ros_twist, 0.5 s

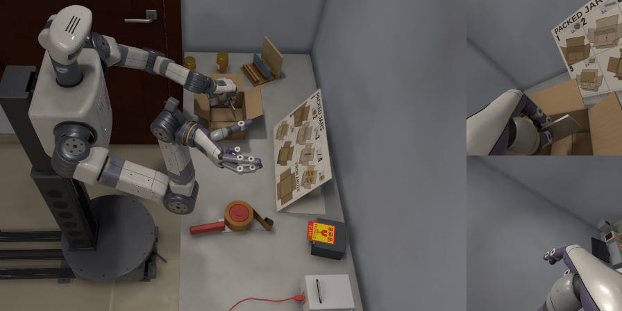R 561 -361 699, 98 9 16, 10 -99 -5, 96, tips 15 -12 123, 24 105 124, 6 106 125, -10 40 66, -22 39 60. L 569 233 182, 23 11 -97, -87 -43 -25, 0, tips 15 -37 124, 24 -49 125, 6 -52 125, -10 -43 56, -22 -42 51. Base. Camera 428 -998 1550, 8 57 -81, 100 -5 7

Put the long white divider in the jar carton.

right_twist: {linear: {x: 0.000, y: 0.000, z: 0.000}, angular: {x: 0.00, y: 0.00, z: 0.00}}
right_gripper: {position: 0.096}
right_thumb: {thumb_x: 0.000, thumb_y: 0.000, thumb_z: 0.000}
right_index: {index_x: 0.000, index_y: 0.000, index_z: 0.000}
right_middle: {middle_x: 0.000, middle_y: 0.000, middle_z: 0.000}
right_ring: {ring_x: 0.000, ring_y: 0.000, ring_z: 0.000}
right_little: {little_x: 0.000, little_y: 0.000, little_z: 0.000}
left_twist: {linear: {x: 0.001, y: -0.001, z: -0.131}, angular: {x: -0.02, y: 0.01, z: 0.09}}
left_gripper: {position: 0.000}
left_thumb: {thumb_x: 0.000, thumb_y: 0.000, thumb_z: 0.000}
left_index: {index_x: 0.000, index_y: 0.000, index_z: 0.000}
left_middle: {middle_x: 0.000, middle_y: 0.000, middle_z: 0.000}
left_ring: {ring_x: 0.000, ring_y: 0.000, ring_z: 0.000}
left_little: {little_x: 0.000, little_y: 0.000, little_z: 0.000}
cmd_vel: {linear: {x: 0.000, y: 0.000}, angular: {z: 0.000}}
